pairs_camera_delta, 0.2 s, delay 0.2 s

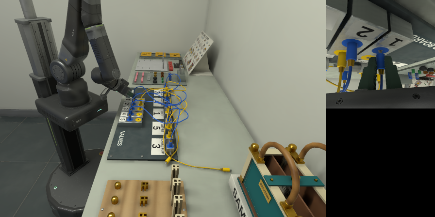R -166 -69 1057, 51 37 77, -66 -41 63, 12. Camera 570, 4 -85 -53

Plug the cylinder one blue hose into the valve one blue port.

position x=-1 y=+15 z=+10 rotation rx=-0.1 ry=-0.1 rz=+0.2 grip=-12
